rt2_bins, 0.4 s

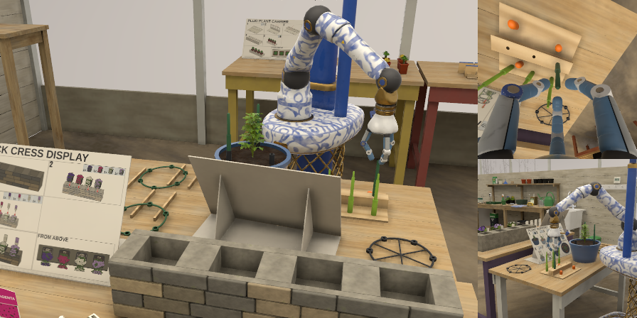R 306 446 181, 0 0 -100, -18 98 0, 29, tips 0 -22 146, 20 12 147, -20 12 146. Base. Camera 1725 886 769, -76 -53 -39, -57 82 0

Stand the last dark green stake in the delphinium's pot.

0 128 129 103 128 128 128 224 128 133 128 124 125 128 132 126 128 128 128 128
